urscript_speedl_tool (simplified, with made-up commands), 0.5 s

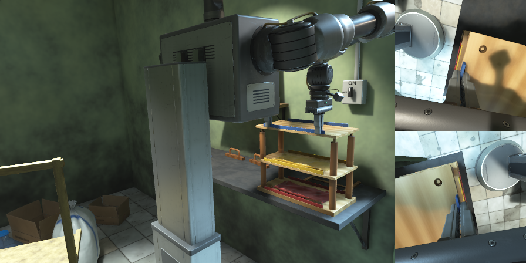R 451 232 1065, 0 100 0, -79 0 -61, 4. L 305 232 1252, 0 100 0, 79 0 61, 4. Base. Camera 1368, -1 19 98, 100 6 0

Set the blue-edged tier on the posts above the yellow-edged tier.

right: speedl(in_tool([0.000, 0.000, 0.017, 0.00, 0.00, 0.00]), a=5)
right: rq_move(254)
left: speedl(in_tool([0.001, -0.001, 0.017, 0.00, 0.00, 0.00]), a=5)
left: rq_move(255)
set_base([0.000, 0.000, 0.000])
